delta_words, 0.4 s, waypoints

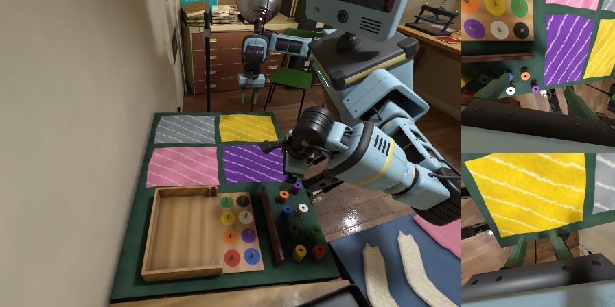R 116 543 901, 1 100 1, -100 1 -6, 47. L 186 479 427, -2 96 29, 14 -28 95, 110. Base. Camera 643, 4 70 71, 100 -6 0

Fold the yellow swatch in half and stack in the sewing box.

L left 50 down 51 away 133 tipaway 10 cw 26 tipleft 5
